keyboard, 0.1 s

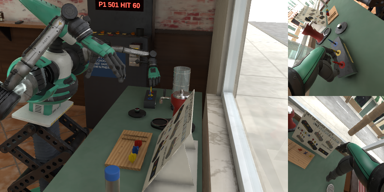R -124 263 857, 0 100 0, 99 0 -16, 96, tips 15 -12 123, 21 106 124, 4 106 125, -13 107 122, -28 104 102. L 70 591 1675, 10 99 1, -1 -1 100, 0, tips 17 -37 105, 21 -54 108, 7 -45 63, -10 -43 56, -22 -42 51. Base. Camera 669, 1 36 93, 100 -2 0

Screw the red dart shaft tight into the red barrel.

L> a1 f1 s1 e12
